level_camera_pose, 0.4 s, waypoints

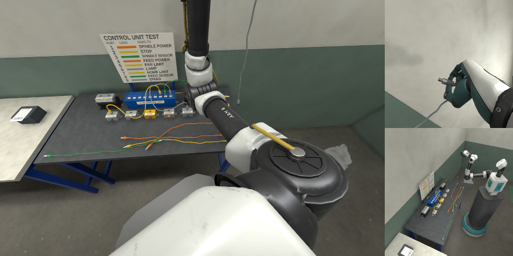R 117 17 529, 40 53 75, -16 -77 62, 2, tips 16 35 106, 18 58 108, 7 45 62, -10 43 55, -22 42 50. Base. Head -34 55. Camera 730, 0 82 57, 100 0 0
R529504382540553575484423562002t500500500i500500500m500500500r500500500l500500500 B500500500 E500500

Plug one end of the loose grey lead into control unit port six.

R529504382540553575484423562000t504523487i506476481r500500501 B518501500
